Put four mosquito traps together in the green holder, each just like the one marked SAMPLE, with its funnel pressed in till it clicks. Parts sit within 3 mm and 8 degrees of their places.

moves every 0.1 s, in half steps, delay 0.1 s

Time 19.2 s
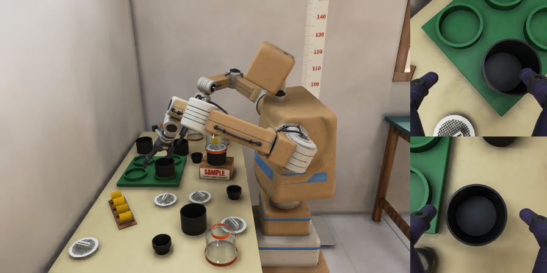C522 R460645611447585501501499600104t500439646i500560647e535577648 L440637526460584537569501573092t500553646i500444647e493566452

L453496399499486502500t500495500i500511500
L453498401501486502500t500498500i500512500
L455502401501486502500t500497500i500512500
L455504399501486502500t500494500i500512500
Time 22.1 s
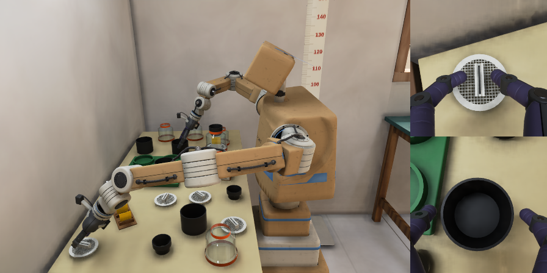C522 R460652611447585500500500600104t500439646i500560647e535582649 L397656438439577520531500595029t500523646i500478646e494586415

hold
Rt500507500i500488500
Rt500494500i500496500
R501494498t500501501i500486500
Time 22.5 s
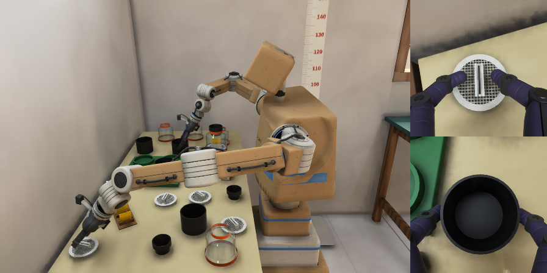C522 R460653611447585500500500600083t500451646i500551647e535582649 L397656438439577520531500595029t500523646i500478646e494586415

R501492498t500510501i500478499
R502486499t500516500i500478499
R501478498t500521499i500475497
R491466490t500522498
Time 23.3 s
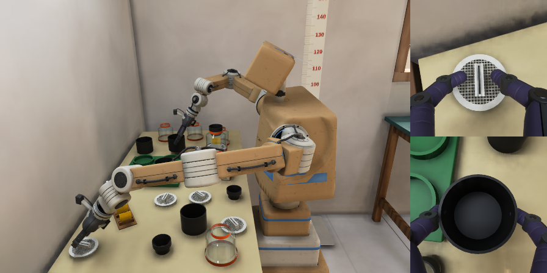C522 R453643606447585500500500600081t500451646i500548647e526575641 L397656438439577519531500595029t500523646i500478646e494586415

R421472438
R419478439
R419486439
R421494438
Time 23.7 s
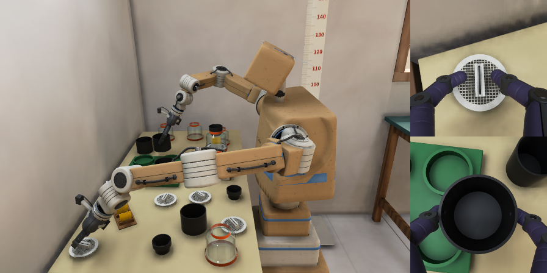C522 R435638593448585500500500600081t500451646i500548647e511570624 L397656438439577520531500595029t500523646i500478646e494586415

R426502443
R442512455
R459518469
R479518486
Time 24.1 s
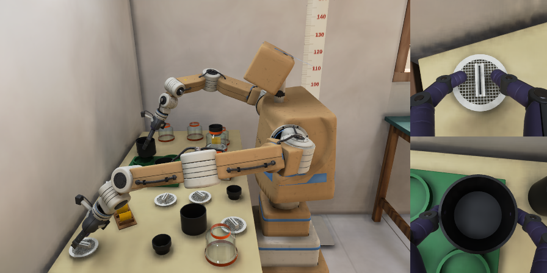C522 R420640581448585500500500600081t500451646i500548647e502573609 L397656437439577520531500595029t500523646i500478646e494586415

R495514497
hold
R502500501
hold
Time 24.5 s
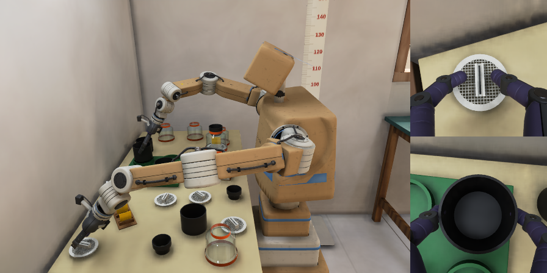C522 R418642580447585500500500600081t500451646i500548647e501574608 L397656438439577520531500595029t500523646i500478646e494586414

hold
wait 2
R503496503
hold
hold
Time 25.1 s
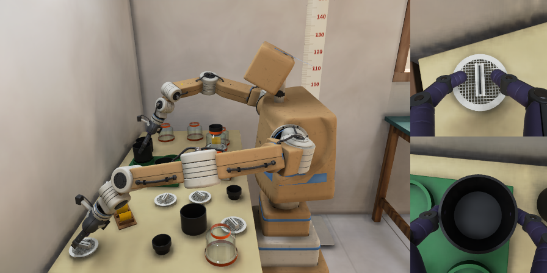C522 R418642580447585500500500600081t500451646i500548647e501574608 L397656438439577520531500595029t500523646i500478646e494586415

R504498501
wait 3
R502502499
R502506499
R504508501
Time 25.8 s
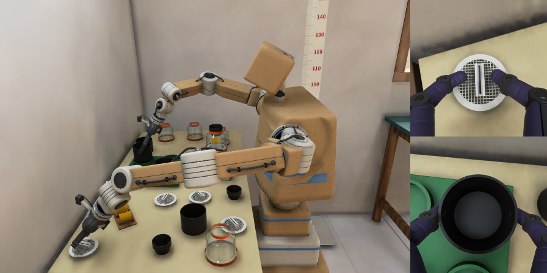C522 R418643580447585500500500600081t500451646i500548647e501574608 L397656438439577520531500595029t500523646i500478646e494586415

R504510501
R504510501
R502508501
R502508501
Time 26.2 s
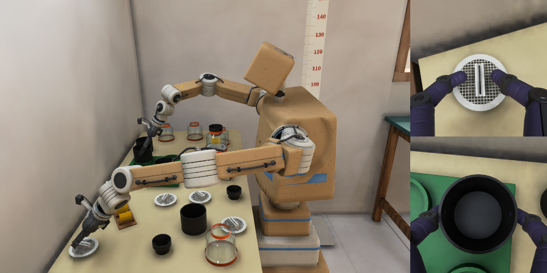C522 R418646580447585500500500600081t500451646i500548647e501576608 L397656438439577520531500595029t500523646i500478646e494586415

R502508501
R504508501
R504506501
R502504501
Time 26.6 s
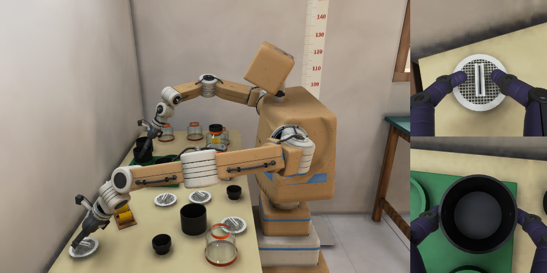C522 R418648580447585500500500600081t500451646i500548647e501577609 L397656438439577520531500595029t500523646i500478646e494586415

R502502501
hold
hold
R504500501t500516499i500474497 L503506503501498502500
Rt500507500i500488500 L504516505
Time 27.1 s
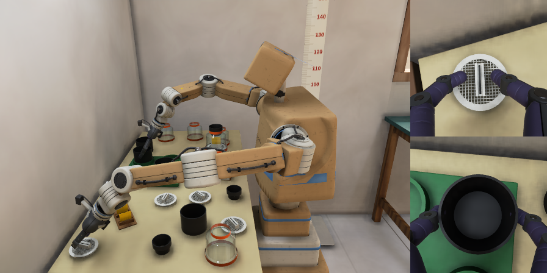C522 R418648580447585499500501600081t500451646i500548647e501577609 L397657438439577519530500595029t500523646i500478646e494587415

R502498501t500499500i500501500 L505520503
R502496501t500497500i500503500 L504520501t500496500i500505500
R504490501t500496500i500504500 L504512501
R504480501t500489500i500511500 L502502501t500495500i500505500
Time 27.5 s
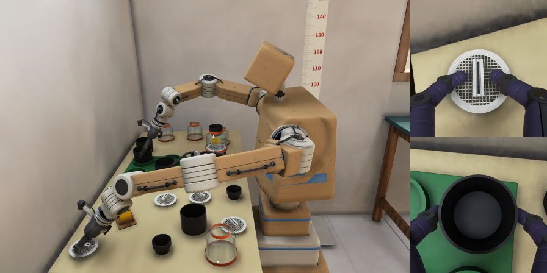C522 R418647580447585500500500600087t500448646i500551647e501577609 L397661438438576519530500595023t500520646i500480647e494589415

R509462495500498500500 L504496501t500496500i500505500
R516450485501494498500t500494500i500507500 Lt500496500i500505500
R536448462503490495500 L504494501t500496500i500505500
R557454441503486495500t500512501i500494500 L502492501t500496500i500505500
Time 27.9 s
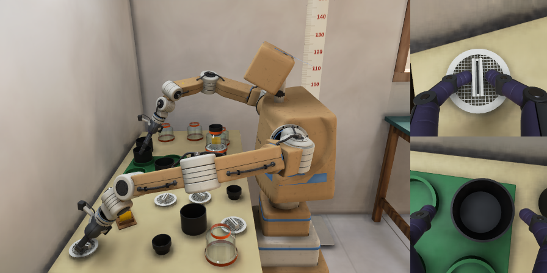C522 R422638576448586498496499600104t500439646i500560647e502571608 L397661438438576519530500595013t500515646i500486647e494589414

R568466429503482495500t500517500i500489500 L504486501t500496500i500505500
R572476426502482493500t500513500i500489500 L506476505500504500500t500499500i500501500
R571482424502482493500t500505500i500489500 L510462514500510500500t500495498i500508496
R571488424502482493500t500501500i500489500e501480475 L517450528500516500500t500491496i500515493
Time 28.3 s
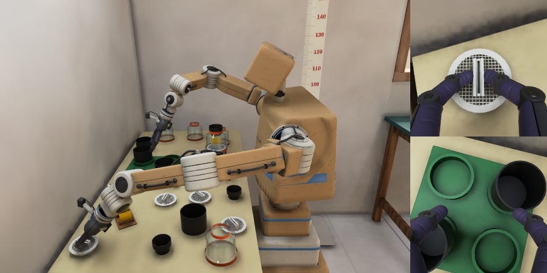C522 R436633560452587493482498598079t500454646i500549647e504565606 L398657439439576522533500594010t500514646i500487647e494587414

R573492423502482493500t500502500i500495500e504468465 L529444554500524500500t500487494i500519490
R573494423502482493500t500505500i500495500e503470463 L542444575500530500500i500518491
R572500426500482494500t500498500i500496500e500484465 L547452586500534500500i500518492
R572502426500482494500t500503500i500488499 L547460592499536498500
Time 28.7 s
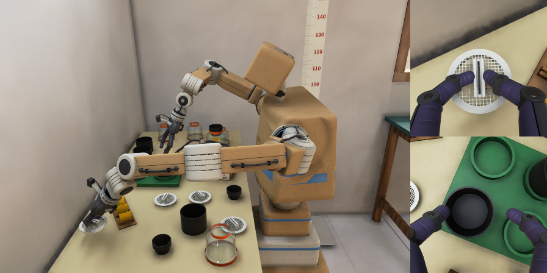C522 R452632543456589488469497595069t500456646i500542647e504559599 L405646454444576534552500585008t500513645i500489646e496579412

R572506426501480496500t500500499i500499500 L548466596499536498500
R571508424499480496500t500508499i500493499 L550468596502534499500
R571514424499480496500t500503500i500505500 L551472599502534499500
R572520426501482496500 L551476599500536500500
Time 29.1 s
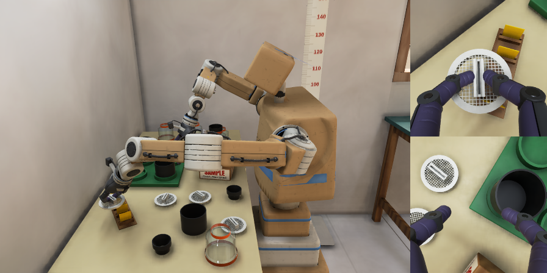C522 R467634526461590483456498590059t500460646i500536646e504558589 L415640475455576547572500569008t500513645i500489646e496574416

R570526427501482496500 L551478599500536500500
R565532432499482496500t500499500 L550480596500534500500
R562544435498482499500 L551482597500534500500
R556554443498482499500 L549484600499534498500e488486558
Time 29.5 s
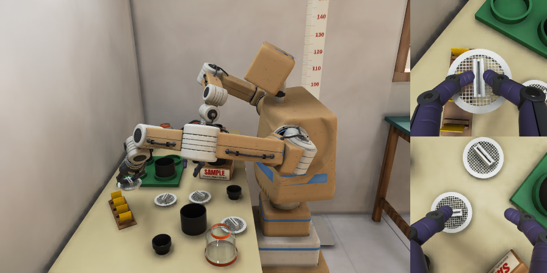C522 R482643510465591478444498583064t500459646i500540646e502562576 L426636497469576557588501547008t500513645i500489646e494571424

R540556461499486498500 L549486598501534498500e491482566
R526552475499490498500 L549486598502534499500
R514540490 L552490601500536500500
R507524496498496501500 L552492603500536500500e495502579
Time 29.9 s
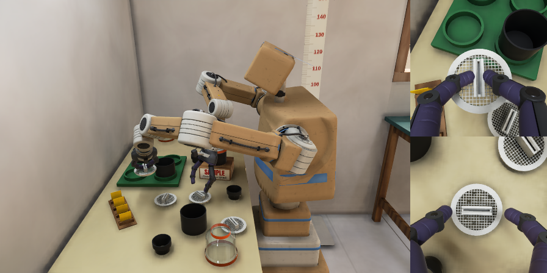C522 R488654504468592476438499578065t500459646i500540646e501569568 L437634519485577563597500523008t500513645i500489646e492568438

R504510501e491520505 L549496600500534500500e500504582
L547500592501530502500e502508581
L540506578502528501500e501518573
L530510558502522499500
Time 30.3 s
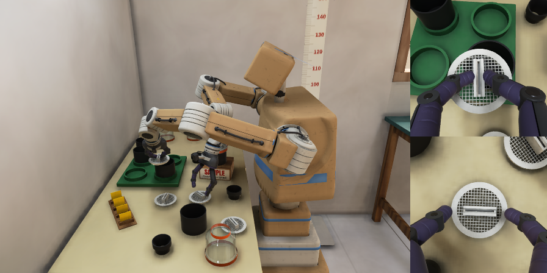C522 R488656504468591475437499578065t500459646i500540646e500571569 L446634537499577564600500502008t500513645i500489646e492568451

L518512530500514500500
L507510510501506502500
hold
hold
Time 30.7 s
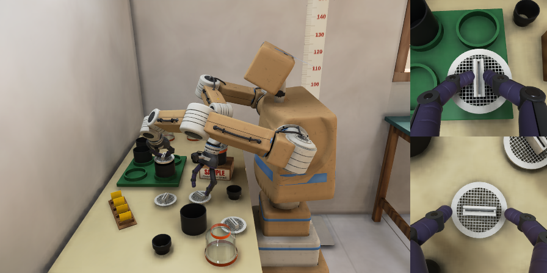C522 R488656504468591475437499578065t500459646i500540646e500571569 L448637543504577564600500493008t500513645i500489646e492572459

hold
L502498499
hold
R500498500
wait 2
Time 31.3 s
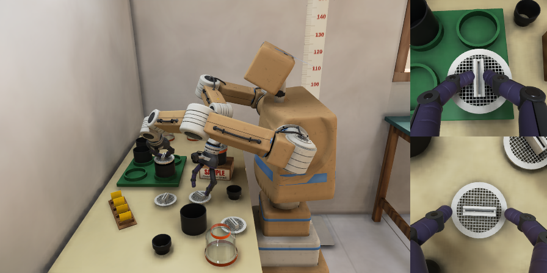C522 R488656504468591475437499578065t500459646i500540646e500571569 L448637543504576564600500493008t500513645i500489646e492572459

hold
L504500499
L501502498500502500500
L501506498
L502508499
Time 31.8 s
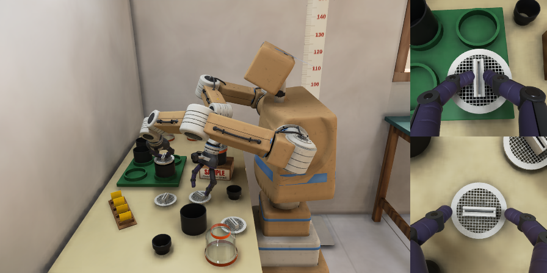C522 R488656504468591475437500578065t500459646i500540646e500571569 L448638542505576564600500492008t500513645i500489646e492573459

L502508501
L504508501
L504508499
L502506499
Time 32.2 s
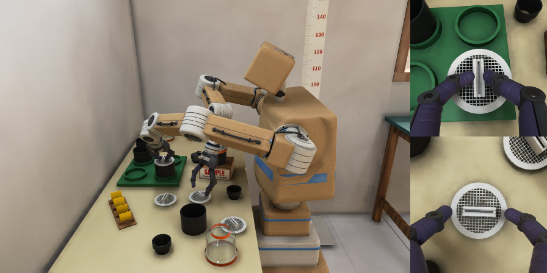C522 R488656504468591475437500578065t500459646i500540646e500571569 L448640543505576564600500492008t500513645i500489646e491574459

L502502501
hold
hold
R501508502 Lt500493497i500510496
R499518502 L504498499t500499500i500501500
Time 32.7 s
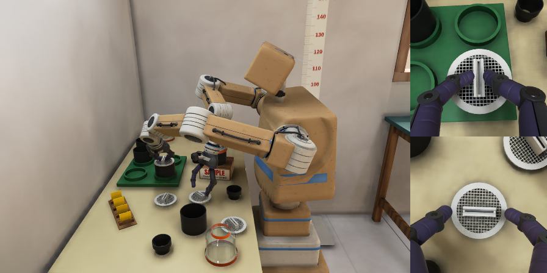C522 R487656504468591475437499578065t500459646i500540646e500571569 L448641543505576564600500492008t500513645i500489646e491574460

R501522502 Lt500502500i500498500
R502520501t500506500i500494500 L504496501t500504500i500496500
R502512501t500512500i500488500 L504488501t500509500i500491500
R502504499t500512500i500488500 L504478499499498498500t500509500i500490500
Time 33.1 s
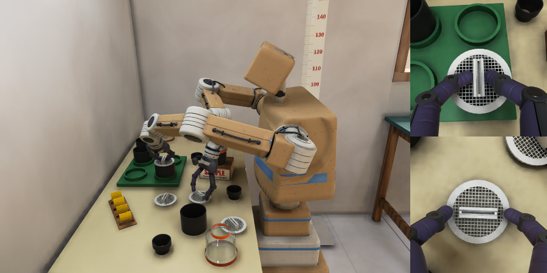C522 R487661504468591475437499578060t500462646i500538646e499574568 L448640543505576564600500492014t500516646i500486646e491574459

Rt500512500i500488500 L500464494494490495500t500506500i500493500
R502498501t500503500i500497500 L498452486488480493500t500496500i500503500
R501496502t500506498i500490497 L492452467480466489500t500495499i500507499
R501494502500502500500t500511497i500483495 L486462446478454488500t500497500i500504500
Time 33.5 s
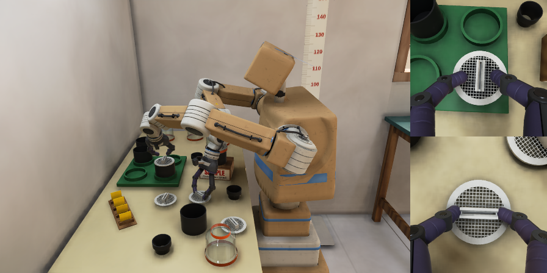C522 R487661504468591475437500578044t500470647i500530647e499575568 L447633540501580560600496503024t500521646i500480646e493569460

R502488499t500513496i500481494 L480476433478450488500t500498500i500503500
R502478501t500514496i500480495 L478488427476448491500t500494498i500508497
R497460505500502500500t500514496 L478498429477446492500t500499500i500502500
R493442511500506500500 L478504429479444494500t500495498i500508497
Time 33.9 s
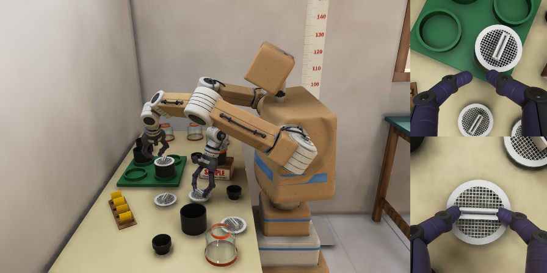C522 R487656504468591475438500579041t500471646i500529646e499572569 L442629523487590542588491546011t500515644i500488645e497558457

R480424525500510500500 L478508427482444497500t500501501i500500501
R466416540500514500500 L478512427484444501500t500495499i500507498
R454422554500518500500e518446551 L478516429486444502500t500502502i500495502
R446432564500520500500e523448554 L479518431487444506500
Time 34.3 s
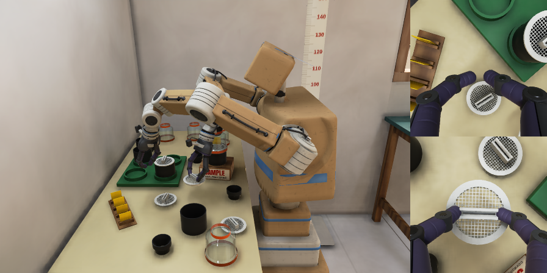C522 R479640512466591478446500584041t500471646i500529646e502561578 L436632507474594523561497579006t500513644i500491644e498556455

R441444568502520499500e516466554 L479520431488444510500
R436454572502520499500e511484549 L481520431491444511500
R431462575500520500500e506492548 L478522429493444512500t500501500
R432472577500520500500 L480526433495446516500e483528493
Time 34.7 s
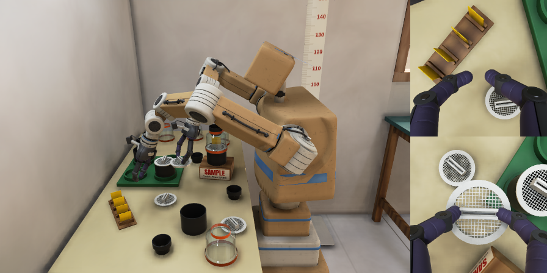C522 R465630528463592483459500591041t500471646i500529646e505555590 L431637491462592504523506597015t500516646i500485646e497557452

R432476579501522502500 L480528433498446520500
R433482577501522502500 L482530434498448521500
R430484580501522502500 L483532436499446525500
R429490582502522501500 L484534442502448527500e481544500
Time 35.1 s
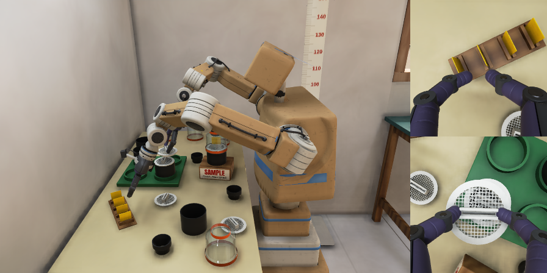C522 R450626545461592489475501597041t500471646i500529646e506556597 L426644476450585485482507598015t500517646i500485646e494563450

R429494582502522501500 L487530456503458524500e480548504
R430498578501522502500 L493524471502468520500
R430504580501522502500 L500516485500478515500
R433510577501520502500 L503508495500488508500
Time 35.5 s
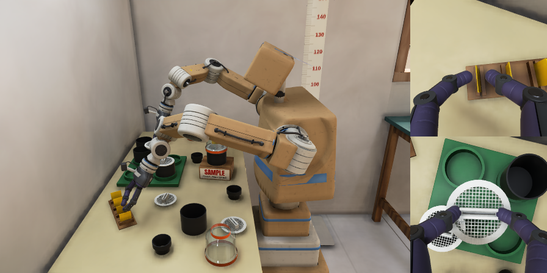C522 R433627563460592496491500600041t500471646i500529646e505559598 L423650469443578473457501590015t500517646i500485646e491570451

R433518575501520502500 L502502499499494504500
R437524569501518502500
R452530554501516502500
R470534532503512503500
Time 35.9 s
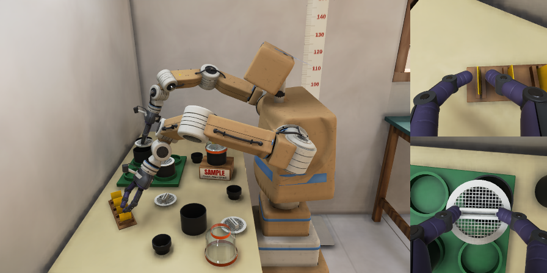C522 R420632578461592501504501600041t500471646i500529646e500566593 L423650469443577471455500589015t500517646i500485646e491571452

R488528514503508503500
R499518504
R504508499
hold
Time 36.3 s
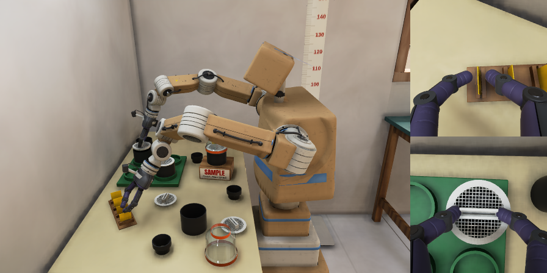C522 R417637580460591503508500600041t500471646i500529646e499569592 L423650469443577471455500589015t500517646i500485646e491571452

hold
hold
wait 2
R506496500 L503498497
R508496500
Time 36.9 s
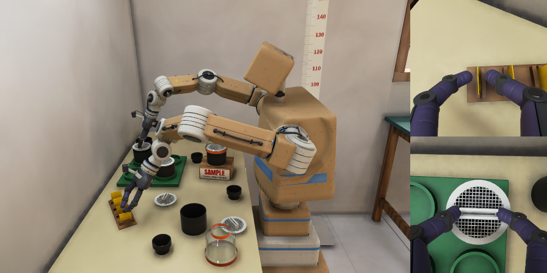C522 R417637580459591504508499600041t500471646i500529646e499569592 L423650469443577471455500589015t500517646i500485646e491571452

hold
R506498498
hold
R504500499
R504502499
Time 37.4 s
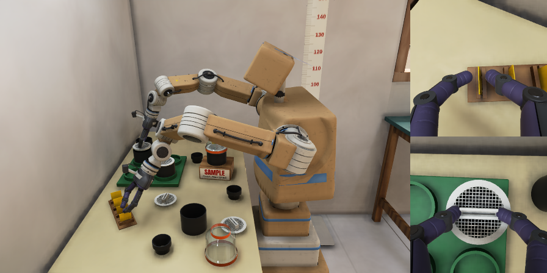C522 R418637580459591504508499600041t500471646i500529646e499569592 L423650469443577471455500589015t500517646i500485646e491571452

R503506497499500498500
R503508497
R504508499
R504508501
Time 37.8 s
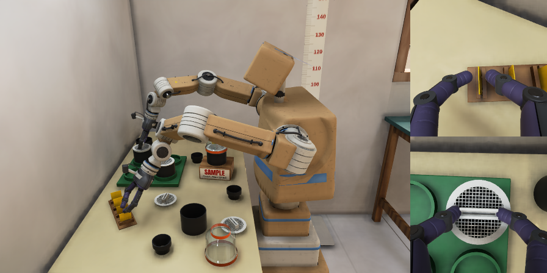C522 R417639580460592503508500600041t500471646i500529646e499571591 L423650469443577471455500589015t500517646i500485646e491571452

R504508501
R506508500
R506506498
hold
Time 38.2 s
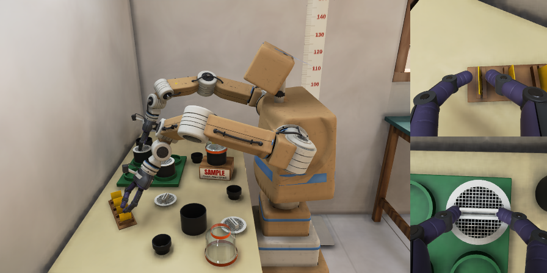C522 R417640580460592503508500600041t500471646i500529646e498571592 L423650469443577471455500589015t500517646i500485646e491571452

hold
R504502501t500508498i500488497 L502508499
Rt500501500i500498500 L502518501
R506500500t500498500i500502500 L502526501
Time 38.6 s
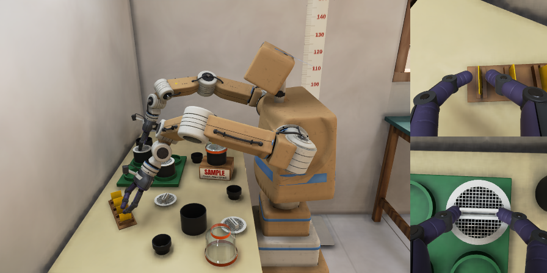C522 R417640580460592503508500600042t500470646i500529646e498571592 L423653469443577471455500589015t500517646i500485646e491572452

R506498500t500496500i500504500 L502528499502500501500t500495500i500504500
R506492500t500492500i500508500 L502520499
R506482500t500488500i500512500 Lt500495500
R516464504499500498500t500491500i500509500 Lt500495500i500504500
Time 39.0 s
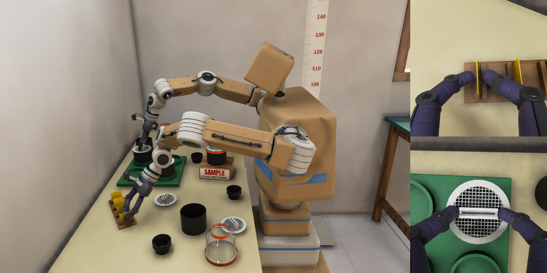C522 R418640580460592503508500600053t500465646i500534646e498571592 L423657469443577471455499589008t500512646i500488646e490575452

R530452508499498496500 L504494499t500495500i500504500
R555446517500498492500t500488500i500513500 Lt500495500i500504500
R576446523500498492500t500481500i500519500 L504494499t500496500i500504500
R587452526500496492500e541452565 L504486499t500499500i500501500
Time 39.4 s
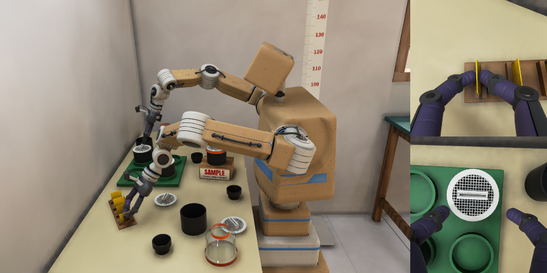C522 R428628583464593502506500600084t500449646i500550647e504562601 L423657469443577472455499589000t500507646i500491647e490575452

R590458529499496490500e549450558 L502478499t500495497i500508496
R578468524i500504500e543462544 L505466503500512500500t500491495i500515493
R564476518500500492500e534474529 L509456510500526500500t500487493i500519490
R545482511500498492500e521480513 L515448529500542500500t500488494i500517491
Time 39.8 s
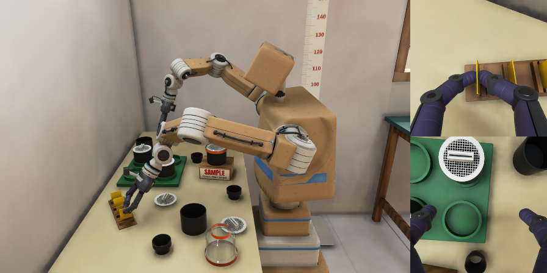C522 R444621589468595501504500600104t500439646i500560647e514552613 L424650470440577477463499593000t500506645i500493646e491569448

R527490506e509488501 L521448548500554500500i500517491
R513496502e501496496 L524452559500560500500
R506496500499500498500 L526458565500562500500
L528460571502564499500
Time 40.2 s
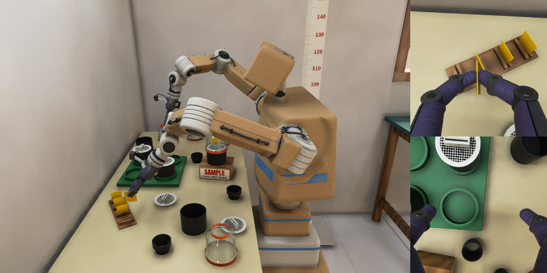C522 R447620590470596501503500600104t500439646i500560647e517550614 L428640484435576503505500600000t500506645i500493646e495561438

R501498498 L529464575501564498500
R501498498 L530468577501564498500
L530470577502564499500
L530472579502564499500
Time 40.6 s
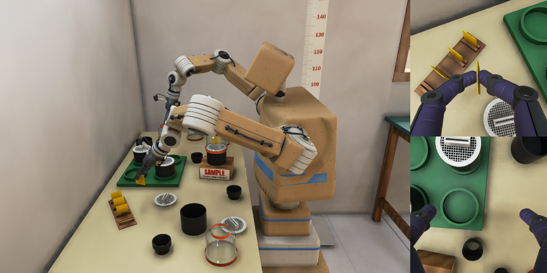C522 R447620590471596501503500600104t500439646i500560647e516550614 L434634501445577532550500586000t500506645i500493646e497559433

L528474579502564499500
L529476583502564499500
L529478583502564499500
L528480584502564499500
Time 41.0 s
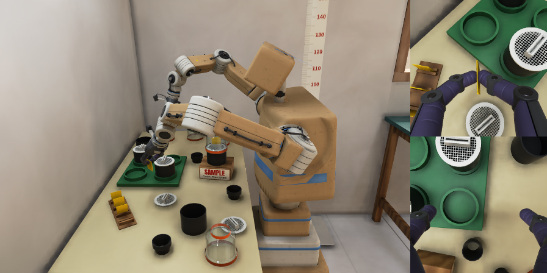C522 R447620589471596501503500600104t500439646i500560647e516550614 L440629519465577554584500554000t500506645i500493646e496560436

L528484584500564500500
L529488581500562500500
L527492575502556499500
L519500557502548499500
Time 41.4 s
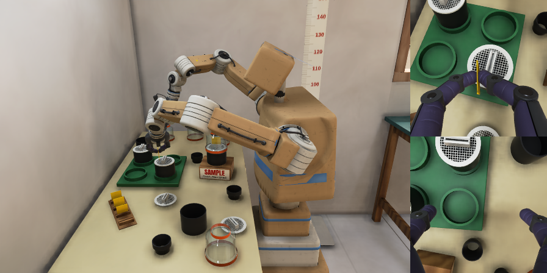C522 R447620590471596501503500600104t500439646i500560647e516550614 L447627538493577563599499511000t500506645i500493646e494564451

L512508534502536499500
L507510515502522499500
L505510503
L503504497501502502500
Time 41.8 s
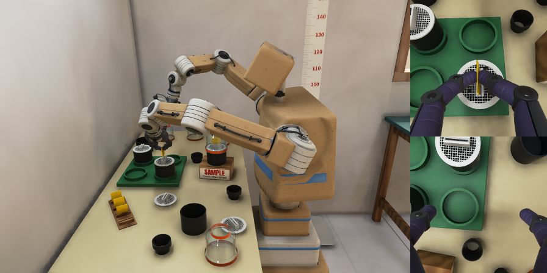C522 R447620590471596501503500600104t500439646i500560647e516550614 L448629543506577564600499492000t500506645i500493646e493569460

hold
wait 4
R501498498
hold
R501496498
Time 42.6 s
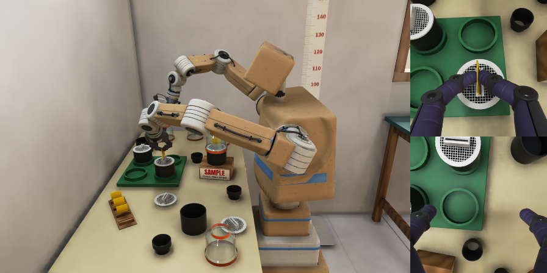C522 R447620590471596501503500600104t500439646i500560647e516551614 L448629542505577564600500492000t500506645i500493646e493569459

hold
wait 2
L503500497
L506504498
L506506498e499504504
